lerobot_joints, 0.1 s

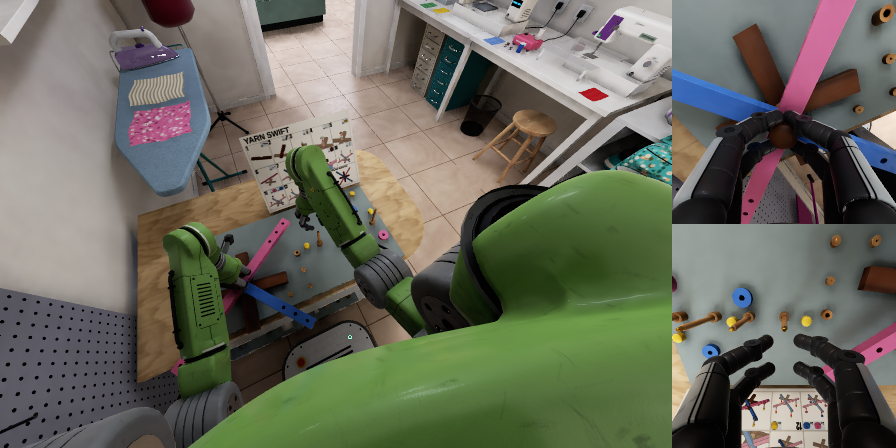R joints -10 -19 76 58 117 151 37, 474 -126 149, 0 0 -100, -2 100 0, 22, tips 18 -19 147, 18 19 146, -18 19 146, -18 -19 146. L joints -7 -47 88 65 131 134 -163, 397 159 110, 0 0 -100, -51 -86 0, 0, tips 19 6 145, 18 -8 146, -18 -15 146, -18 13 146. Torso joints 655. Base. Camera 94 -28 776, 47 -21 -86, -42 -91 0
{"right_j1.pos": -10.4, "right_j2.pos": -19.3, "right_j3.pos": 75.8, "right_j4.pos": 57.6, "right_j5.pos": 117.5, "right_j6.pos": 150.6, "right_j7.pos": 36.7, "right_grip.pos": 17, "right_thumb_x.pos": 18.1, "right_thumb_y.pos": -19.0, "right_thumb_z.pos": 146.8, "right_index_x.pos": 18.4, "right_index_y.pos": 18.8, "right_index_z.pos": 146.2, "right_middle_x.pos": -18.4, "right_middle_y.pos": 18.6, "right_middle_z.pos": 146.4, "right_ring_x.pos": -18.4, "right_ring_y.pos": -18.9, "right_ring_z.pos": 146.3, "left_j1.pos": -6.9, "left_j2.pos": -47.3, "left_j3.pos": 88.1, "left_j4.pos": 65.1, "left_j5.pos": 130.6, "left_j6.pos": 133.8, "left_j7.pos": -163.5, "left_grip.pos": 0, "left_thumb_x.pos": 18.9, "left_thumb_y.pos": 5.8, "left_thumb_z.pos": 145.3, "left_index_x.pos": 18.4, "left_index_y.pos": -8.0, "left_index_z.pos": 146.2, "left_middle_x.pos": -18.4, "left_middle_y.pos": -14.7, "left_middle_z.pos": 145.8, "left_ring_x.pos": -18.4, "left_ring_y.pos": 13.0, "left_ring_z.pos": 146.1, "t1.pos": 654.9, "forward.pos": 0.0, "left.pos": 0.0, "turn_left.pos": 0.0}

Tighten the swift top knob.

{"right_j1.pos": -10.4, "right_j2.pos": -19.4, "right_j3.pos": 75.8, "right_j4.pos": 57.6, "right_j5.pos": 117.5, "right_j6.pos": 150.6, "right_j7.pos": 36.7, "right_grip.pos": 18, "right_thumb_x.pos": 18.1, "right_thumb_y.pos": -19.1, "right_thumb_z.pos": 146.8, "right_index_x.pos": 18.4, "right_index_y.pos": 19.1, "right_index_z.pos": 146.3, "right_middle_x.pos": -18.4, "right_middle_y.pos": 18.9, "right_middle_z.pos": 146.5, "right_ring_x.pos": -18.4, "right_ring_y.pos": -19.2, "right_ring_z.pos": 146.4, "left_j1.pos": -6.9, "left_j2.pos": -47.4, "left_j3.pos": 88.2, "left_j4.pos": 65.1, "left_j5.pos": 130.5, "left_j6.pos": 133.9, "left_j7.pos": -163.5, "left_grip.pos": 13, "left_thumb_x.pos": 17.9, "left_thumb_y.pos": 17.8, "left_thumb_z.pos": 146.3, "left_index_x.pos": 18.4, "left_index_y.pos": -18.0, "left_index_z.pos": 146.2, "left_middle_x.pos": -18.4, "left_middle_y.pos": -17.7, "left_middle_z.pos": 145.8, "left_ring_x.pos": -18.4, "left_ring_y.pos": 18.0, "left_ring_z.pos": 146.1, "t1.pos": 654.9, "forward.pos": 0.0, "left.pos": -0.1, "turn_left.pos": 0.0}
